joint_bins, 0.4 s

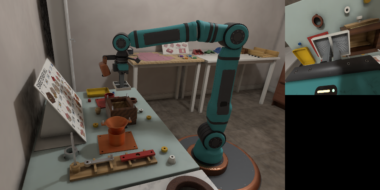R joints 28 -4 104 -1 80 -16, 547 -258 141, 0 -1 -100, 20 98 -1, 7. Base. Camera 957 651 506, -47 -79 -39, -87 50 4

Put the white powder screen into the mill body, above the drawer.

98 131 127 128 127 156 1 128 128 128
